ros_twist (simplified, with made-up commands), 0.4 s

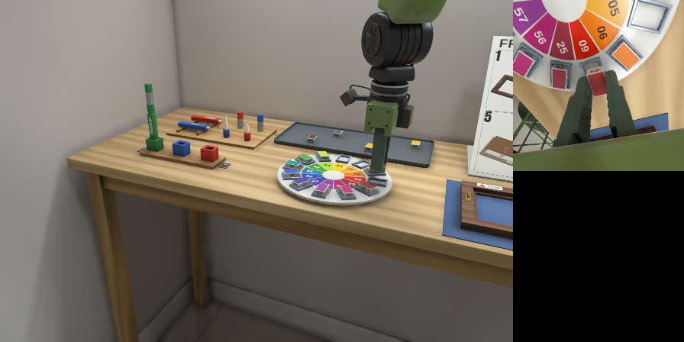R 788 49 39, 1 0 -100, 76 -66 1, 18. Base. Camera 136 429 361, 89 -19 -41, -21 -98 0

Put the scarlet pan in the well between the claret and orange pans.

twist: {linear: {x: -0.013, y: 0.004, z: -0.012}, angular: {x: -0.01, y: 0.01, z: 0.15}}
gripper: {position: 0.012}
cmd_vel: {linear: {x: 0.000, y: 0.000}, angular: {z: 0.000}}
